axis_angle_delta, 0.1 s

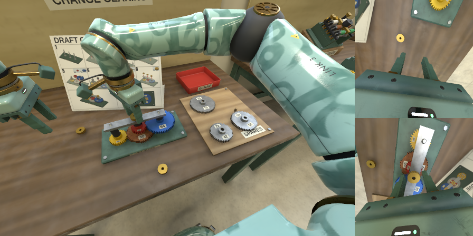R 530 7 104, 0 0 -100, 88 47 0, 43. L 568 245 125, 1 0 -100, -100 -1 -1, 44. Base. Camera 219 -27 411, 62 -23 -75, -35 -94 0

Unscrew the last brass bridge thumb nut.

right position: 0.0 0.0 0.0; rotation: 0.00 0.00 -1.00 31.5
left position: 0.0 0.0 0.0
base: 0.0 0.0 0.0
